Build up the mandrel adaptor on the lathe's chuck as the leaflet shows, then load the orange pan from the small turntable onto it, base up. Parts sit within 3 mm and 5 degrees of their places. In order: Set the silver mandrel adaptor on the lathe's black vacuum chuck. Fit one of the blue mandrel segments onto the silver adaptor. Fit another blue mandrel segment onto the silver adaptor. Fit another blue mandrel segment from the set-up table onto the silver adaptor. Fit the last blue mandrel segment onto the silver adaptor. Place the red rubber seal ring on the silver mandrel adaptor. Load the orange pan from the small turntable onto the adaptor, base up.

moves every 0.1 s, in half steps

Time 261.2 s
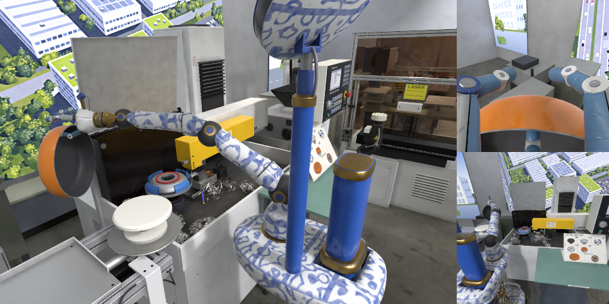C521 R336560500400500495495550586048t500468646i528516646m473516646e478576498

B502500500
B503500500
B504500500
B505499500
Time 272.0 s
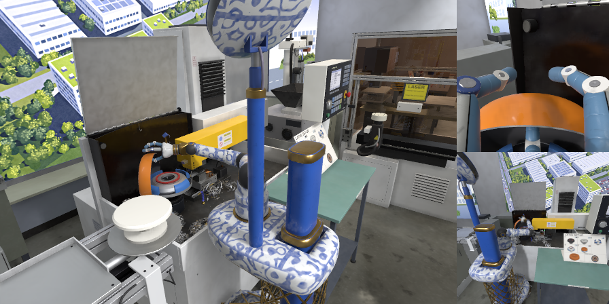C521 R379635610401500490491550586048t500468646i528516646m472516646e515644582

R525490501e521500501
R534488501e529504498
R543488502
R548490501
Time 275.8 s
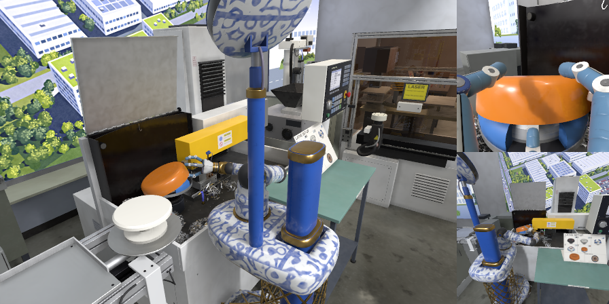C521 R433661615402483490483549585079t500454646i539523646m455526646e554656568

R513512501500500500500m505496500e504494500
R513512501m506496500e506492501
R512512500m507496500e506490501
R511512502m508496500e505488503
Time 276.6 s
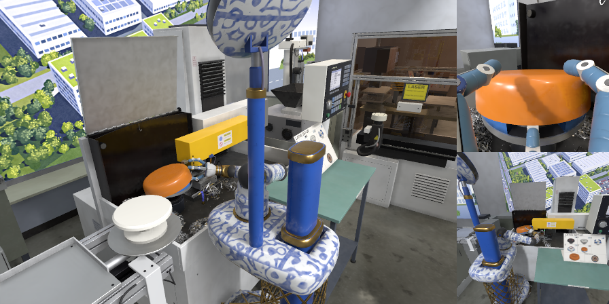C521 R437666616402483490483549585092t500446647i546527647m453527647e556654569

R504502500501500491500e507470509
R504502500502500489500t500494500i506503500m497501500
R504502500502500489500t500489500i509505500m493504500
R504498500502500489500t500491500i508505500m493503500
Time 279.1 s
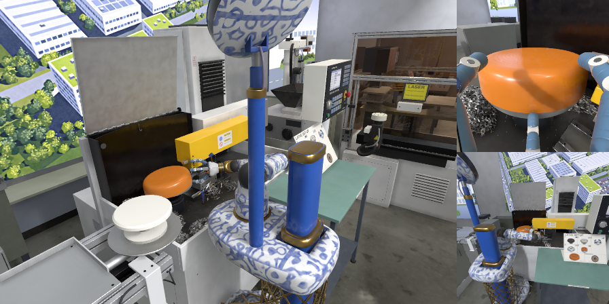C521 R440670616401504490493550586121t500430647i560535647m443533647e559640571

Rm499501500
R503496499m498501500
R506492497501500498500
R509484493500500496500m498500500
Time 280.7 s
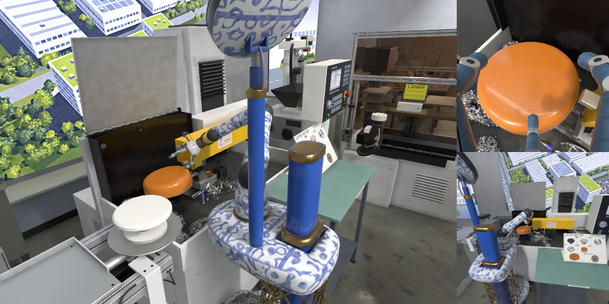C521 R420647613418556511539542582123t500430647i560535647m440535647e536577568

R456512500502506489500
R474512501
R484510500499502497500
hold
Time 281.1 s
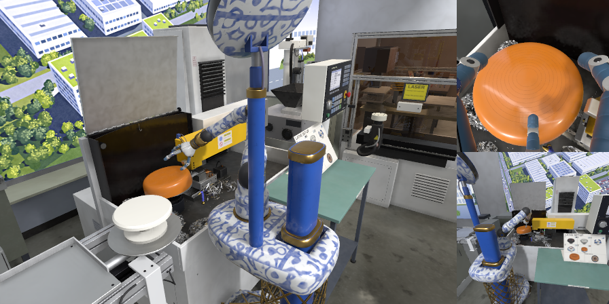C521 R415650613420559513543541581123t500430647i560535647m440535647e527574569

hold
hold
R500502500
R502506501
R503510499
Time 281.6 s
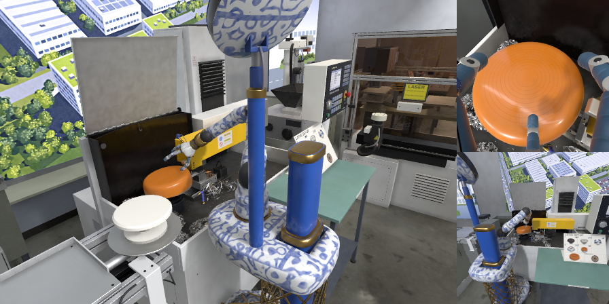C521 R415651613420559513543540581123t500430647i560535647m440535647e527575569

R503512499
R503510499
R504510500
R504510500
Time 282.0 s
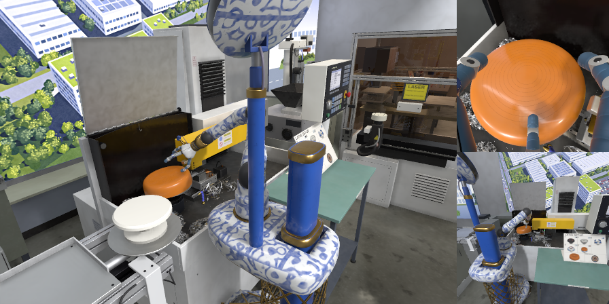C521 R416653613420559513543540581123t500430647i560535647m440535647e527576570

R502510501
R502510501
R502510501
R503512499
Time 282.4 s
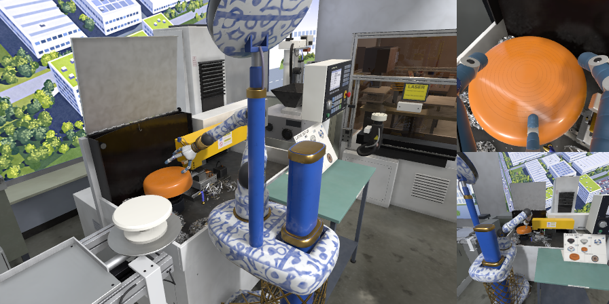C521 R416655613420559513543540581123t500430647i560535647m440535647e528578571

R503512499
R503510499
R503510499
R503510499
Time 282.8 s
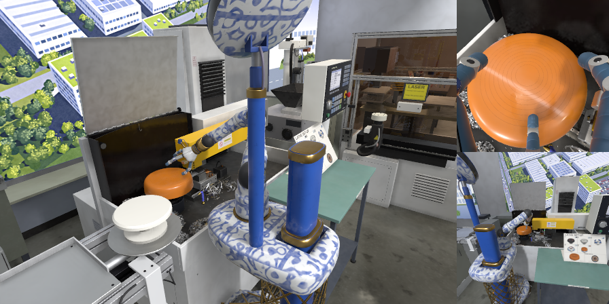C521 R417658613420559513543541581123t500430647i560535647m440535647e529580572

R502510501
R502510501
R503510499
R504510500
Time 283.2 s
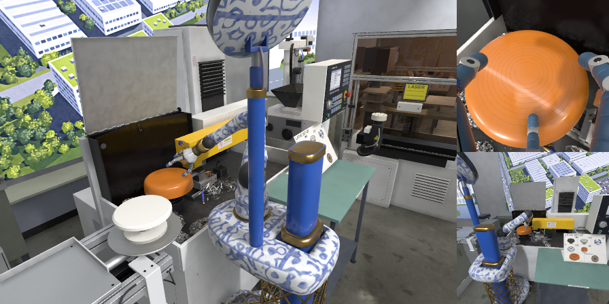C521 R417660613420559513543541581122t500430647i560535647m441534647e529581573

R502512501
R502514501m496502499
R500516500m494503499
R500514500m491505499
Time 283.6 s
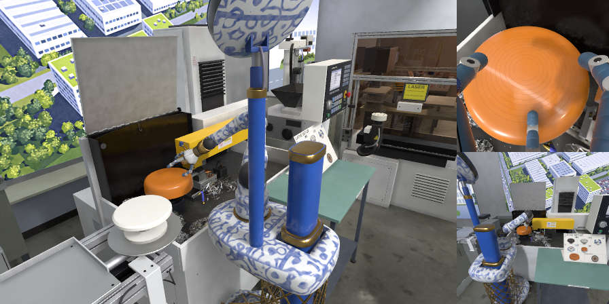C521 R418661613421559513543540581117t500430647i560535647m447530647e530582573

Rm488507498
Rm485509497
Rm483510497
R495508501m481512496
R495506501m479513495
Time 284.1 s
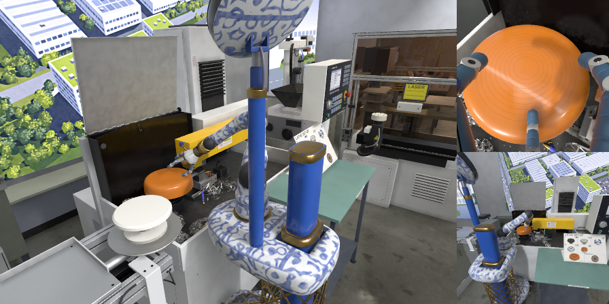C521 R418662613421560513543540581116t500430647i560535647m448529648e529582573

R496502500m478514495
R497492501t500498500i501501500m475515494
R503478499t500493500i506504500m470518491
R513462498t500488500i510506500m466519487
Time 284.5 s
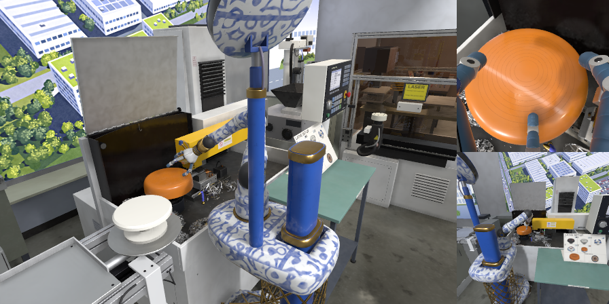C521 R418659613420559513543540581129t500427647i563536647m437537648e529580572

R525450496m472516486
R535440495m485508491
R546430492m509494506
R552434491m516491510
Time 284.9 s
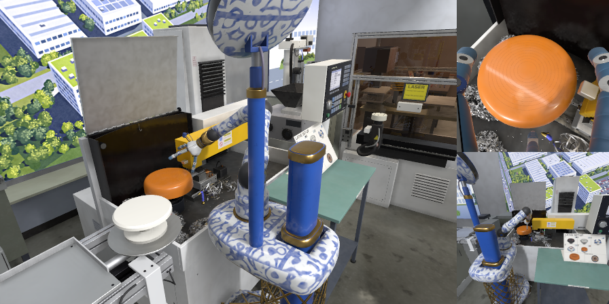C521 R425647612420559513543540581142t500418647i571541647m414550638e535571564

R551440493m515491509e542468457
R541450494e533476464
R528466496e521484473
R515480497e511490486
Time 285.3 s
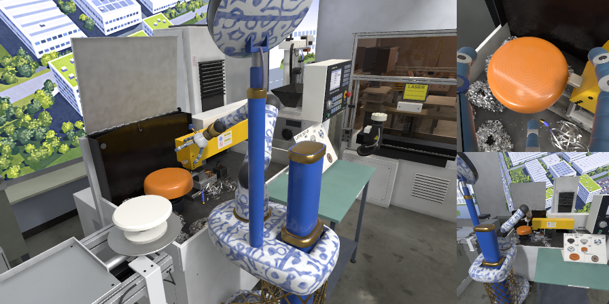C521 R434636610420559513543540581142t500418647i571541647m428541646e542565556

R507492500e506496494
Re501498498
hold
hold
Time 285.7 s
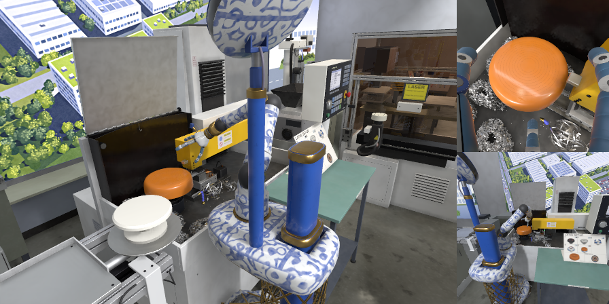C521 R435635610420559513543540581142t500418647i571541647m428541647e542564555

hold
hold
hold
R501500503
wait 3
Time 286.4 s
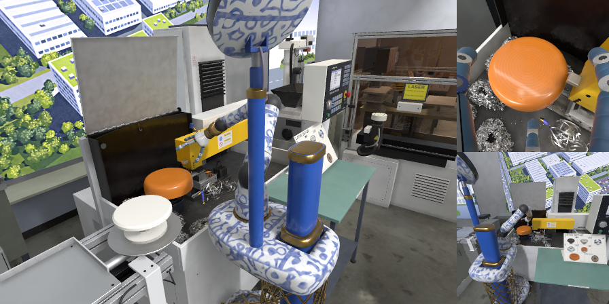C521 R435635610420559513543540581142t500418647i571541647m428541647e542564555

hold
hold
hold
hold
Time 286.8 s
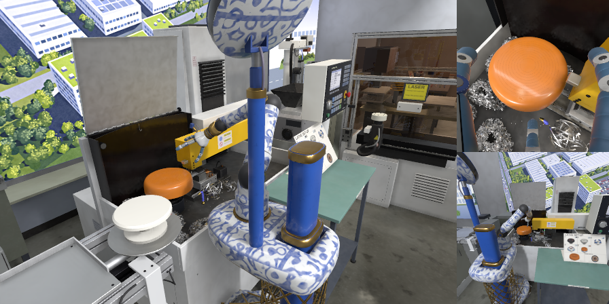C521 R435635610420559513543540581142t500418647i571541647m428541647e542564555

hold
hold
hold
hold
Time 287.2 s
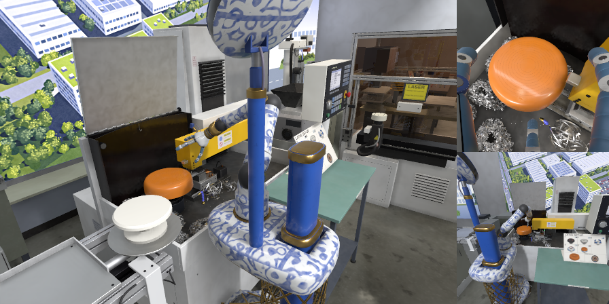C521 R435635610420559513543540581142t500418647i571541647m428541647e542564555

done
